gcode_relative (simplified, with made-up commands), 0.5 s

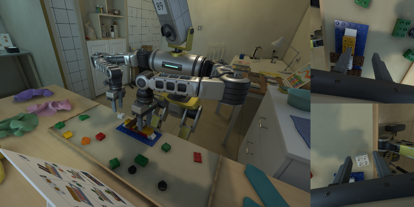R 305 -225 64, 0 0 -100, -99 -14 0, 46. L 391 23 105, 0 0 -100, 100 -7 0, 45. Base. Camera 802 302 493, -76 -43 -49, -51 86 5

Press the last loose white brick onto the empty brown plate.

T1 G91 G1 X-0.4 Y21.1 Z-2.9
T2 G91 G1 X84.8 Y103.7 Z-23.5 A0.3 B0.1 C-9.3 S45.4
